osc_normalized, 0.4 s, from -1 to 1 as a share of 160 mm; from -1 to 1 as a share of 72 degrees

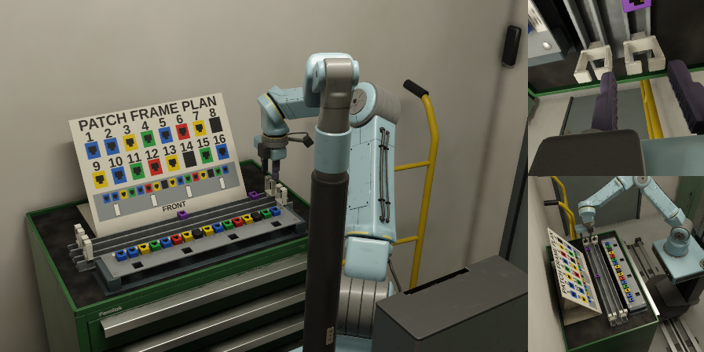R 603 -130 99, 1 -1 -100, 100 1 1, 45. Base. Camera -706 669 886, 77 -45 -46, -50 -87 1

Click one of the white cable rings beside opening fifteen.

[0.041, -0.028, -0.013, 0.000, 0.000, 0.000, -0.24, 0.000, 0.000, 0.000]
